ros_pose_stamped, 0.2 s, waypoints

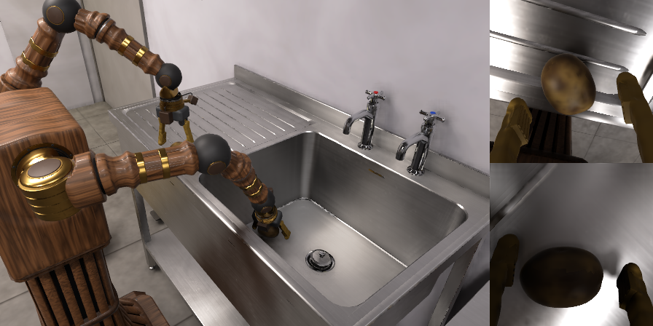R 610 -246 26, 37 21 -91, 49 -87 0, 100. L 405 -31 332, 0 0 -100, 50 -86 0, 88. Camera -10 -939 889, 50 68 -54, 80 -60 0
right_pose: {position: {x: 0.6103, y: -0.2465, z: 0.0262}, orientation: {x: -0.945, y: -0.245, z: -0.209, w: 0.057}}
right_gripper: {position: 0.1000}
left_pose: {position: {x: 0.4048, y: -0.0307, z: 0.3320}, orientation: {x: 0.965, y: 0.260, z: -0.001, w: 0.001}}
left_gripper: {position: 0.0884}

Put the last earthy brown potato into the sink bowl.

right_pose: {position: {x: 0.6103, y: -0.2466, z: 0.0262}, orientation: {x: -0.945, y: -0.245, z: -0.209, w: 0.057}}
left_pose: {position: {x: 0.4063, y: -0.0277, z: 0.3030}, orientation: {x: 0.966, y: 0.260, z: 0.001, w: 0.001}}
